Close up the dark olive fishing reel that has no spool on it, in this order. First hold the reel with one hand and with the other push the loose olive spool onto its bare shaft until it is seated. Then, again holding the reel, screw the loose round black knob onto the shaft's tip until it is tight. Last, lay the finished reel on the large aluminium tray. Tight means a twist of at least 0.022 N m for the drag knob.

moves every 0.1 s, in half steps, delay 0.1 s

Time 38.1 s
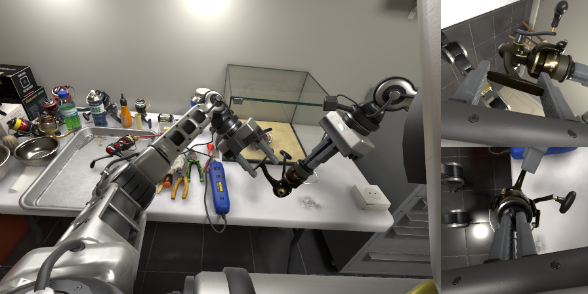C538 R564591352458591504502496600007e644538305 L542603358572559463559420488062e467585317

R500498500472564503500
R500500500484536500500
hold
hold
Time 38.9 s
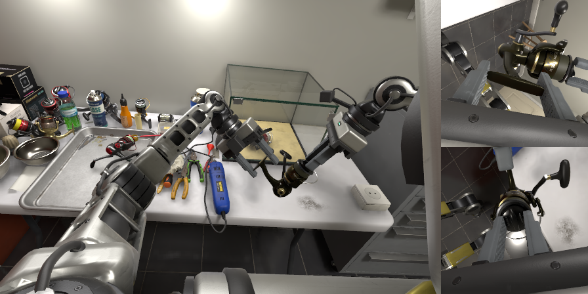C538 R564590352458591504532510594047e644537305 L542603358572559463559420487062e467585317

hold
R500500500506486501500
R500500498518462500500
R502500498530438497500
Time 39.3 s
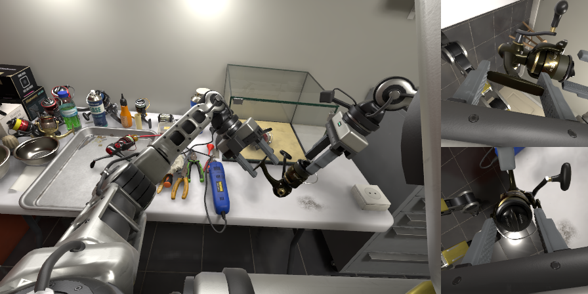C538 R564590352457590504519504598050e644538305 L542603358572559463559420487062e467585317

R502498500539416496500e500508502
R500498500545406496500
R498498500547402496500
R500500500547400496500
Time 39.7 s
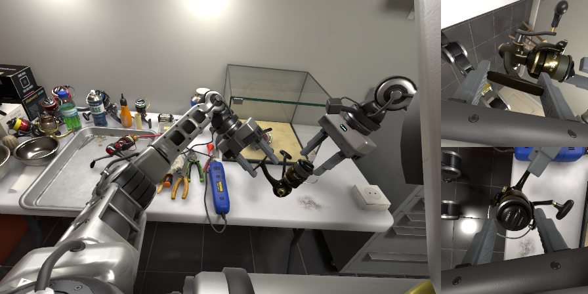C538 R564590351457590504453474584050e644541305 L542603358572559463559420487062e467585317

R500500500547402496500e502510500
R502500498547402494500
R500498500547402494500
R500500500547402496500
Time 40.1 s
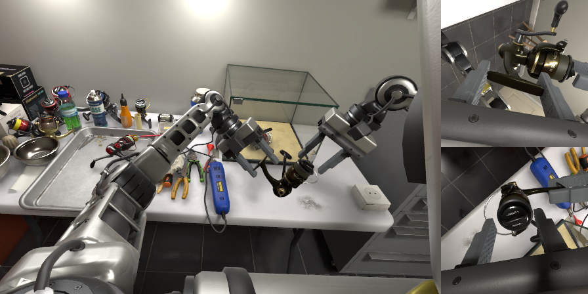C538 R564590351458591505413458527050e645542305 L542603358572559463559420487062e467585317

R500500500547400496500
R500500500547400496500e500504500
R500498500547402496500
R500498500547402496500
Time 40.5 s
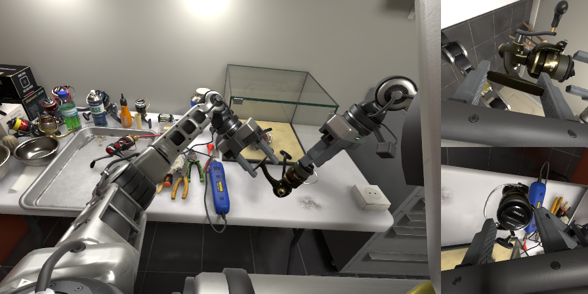C538 R564590352457590504427469439050e645545305 L542603358572559463559420487062e467585317

R500500500547402496500
R500500500547402494500
R500500500547400494500
R500500498547400496500
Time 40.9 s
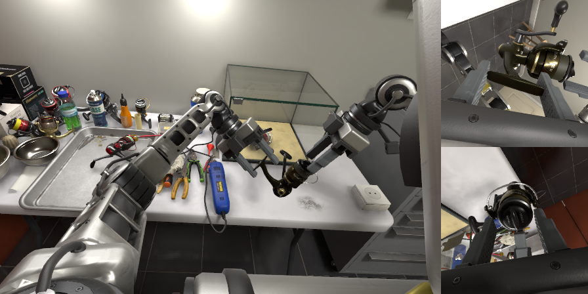C538 R564590351458591504491501400050e644548306 L542603358572559463559420487062e467585317

R500500500547402496500e500504500
R500502500547402496500
R498500500547402496500
R500500500547402496500
